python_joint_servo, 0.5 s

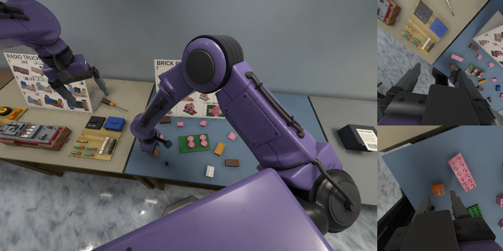R joints 121 -14 32 95 -29 -39 19, 429 14 53, -1 0 -100, 81 -58 0, 50. L joints 148 -3 14 79 18 -82 38, 561 146 340, 0 0 -100, 0 -100 0, 94. Torso joints 772. Base. Camera 115 -26 695, 50 -21 -84, -38 -92 0
right.servo_j([2.108, -0.248, 0.561, 1.655, -0.503, -0.683, 0.325])
right.gripper.move(0.050)
left.servo_j([2.587, -0.047, 0.237, 1.380, 0.321, -1.435, 0.670])
left.gripper.move(0.094)
torso.move(0.772)
base.move(0.000, 0.000, 0.000)

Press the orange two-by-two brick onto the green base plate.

right.servo_j([2.057, -0.241, 0.585, 1.615, -0.566, -0.714, 0.319])
left.servo_j([2.586, -0.047, 0.237, 1.380, 0.320, -1.434, 0.670])
